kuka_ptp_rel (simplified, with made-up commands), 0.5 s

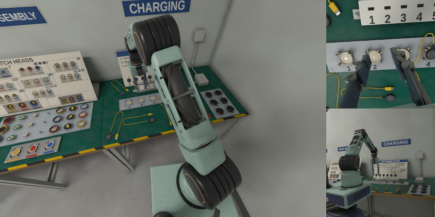R joints -24 46 -7 73 5 61 -3, 601 203 103, 0 0 -100, 34 -94 0, 46. Torso joints 322. Base. Camera -6 127 650, 60 -7 -79, -11 -99 0

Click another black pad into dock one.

PTP_REL {A1 -6.56, A2 9.32, A3 2.47, A4 -18.61, A5 -2.24, A6 9.05, A7 1.56}
